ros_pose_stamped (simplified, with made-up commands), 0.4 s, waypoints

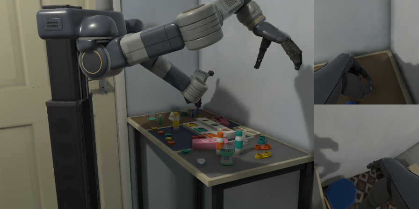R 586 -40 368, 5 7 -100, 95 -30 2, 96, tips 15 -12 123, 21 106 124, 4 106 125, -13 107 122, -28 104 102. L 315 722 59, 24 29 -93, 71 -70 -3, 2, tips 15 -31 125, 16 -53 126, 6 -43 72, -9 -40 64, -21 -39 57. Base. Camera 375 -1101 495, -15 96 -23, 99 15 -4
right_pose: {position: {x: 0.5859, y: -0.0403, z: 0.3677}, orientation: {x: -0.806, y: -0.590, z: -0.040, w: 0.014}}
right_gripper: {position: 0.0960}
right_thumb: {thumb_x: 0.0149, thumb_y: -0.0120, thumb_z: 0.1231}
right_index: {index_x: 0.0211, index_y: 0.1056, index_z: 0.1242}
right_middle: {middle_x: 0.0039, middle_y: 0.1063, middle_z: 0.1253}
right_ring: {ring_x: -0.0125, ring_y: 0.1067, ring_z: 0.1216}
right_little: {little_x: -0.0282, little_y: 0.1044, little_z: 0.1022}
left_pose: {position: {x: 0.3153, y: 0.7222, z: 0.0588}, orientation: {x: -0.907, y: -0.377, z: -0.169, w: 0.088}}
left_gripper: {position: 0.0023}
left_thumb: {thumb_x: 0.0149, thumb_y: -0.0310, thumb_z: 0.1245}
left_index: {index_x: 0.0163, index_y: -0.0533, index_z: 0.1258}
left_middle: {middle_x: 0.0063, middle_y: -0.0433, middle_z: 0.0721}
left_ring: {ring_x: -0.0095, ring_y: -0.0403, ring_z: 0.0637}
left_little: {little_x: -0.0211, little_y: -0.0390, little_z: 0.0574}
base: {forward: 0.0000, left: 0.0000, turn_left: 0.000}

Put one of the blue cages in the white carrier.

right_pose: {position: {x: 0.5859, y: -0.0413, z: 0.3677}, orientation: {x: -0.806, y: -0.590, z: -0.040, w: 0.014}}
left_pose: {position: {x: 0.3296, y: 0.6940, z: 0.1188}, orientation: {x: -0.924, y: -0.332, z: -0.176, w: 0.077}}
left_gripper: {position: 0.0000}
left_thumb: {thumb_x: 0.0157, thumb_y: -0.0399, thumb_z: 0.1222}
left_index: {index_x: 0.0171, index_y: -0.0461, index_z: 0.1234}
left_middle: {middle_x: 0.0063, middle_y: -0.0433, middle_z: 0.0674}
left_ring: {ring_x: -0.0099, ring_y: -0.0403, ring_z: 0.0595}
left_little: {little_x: -0.0205, little_y: -0.0396, little_z: 0.0547}
base: {forward: 0.0000, left: 0.0001, turn_left: 0.000}
